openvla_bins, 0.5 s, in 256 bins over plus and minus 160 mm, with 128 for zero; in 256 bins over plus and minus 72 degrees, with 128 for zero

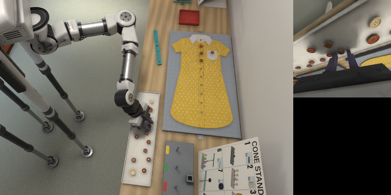R 13 133 1026, 47 58 67, 36 -82 45, 30. Base. Camera 984, 0 -48 -88

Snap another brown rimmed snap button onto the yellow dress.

130 124 125 128 128 128 0 128 128 128
